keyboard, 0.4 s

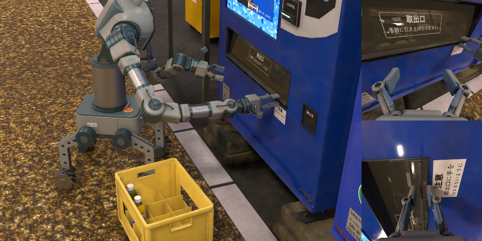R 396 970 1926, 94 -1 34, 0 100 0, 24. L 194 954 2167, 96 25 -10, -10 0 -100, 96. Base. Camera 1561, 0 48 87, 100 1 0

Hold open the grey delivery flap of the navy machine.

R> d2 w1
